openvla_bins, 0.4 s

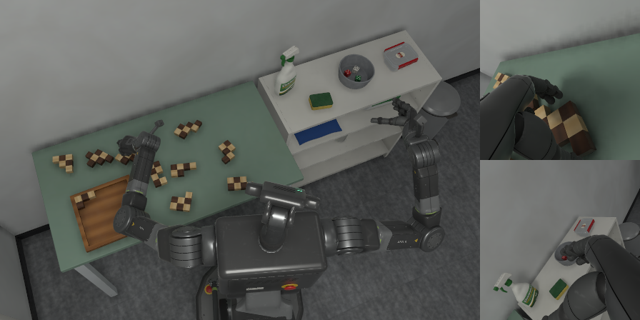R 466 -157 1429, -66 -36 65, 72 -56 41, 96, tips 15 -12 123, 21 106 124, 4 106 125, -13 107 122, -28 104 102. L -428 -34 1820, -5 44 89, 88 44 -17, 85, tips 15 2 125, 24 -98 126, 7 -98 125, -10 -40 66, -21 -39 60. Base. Camera 1661, 3 -45 -89

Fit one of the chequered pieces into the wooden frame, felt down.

128 128 128 128 128 128 255 128 128 128 128 128 128 128 128 128 128 128 128 128 128 128 127 133 138 128 127 128 200 128 126 128 128 132 128 128 133 128 128 128 128 128 128 128 128 128 128
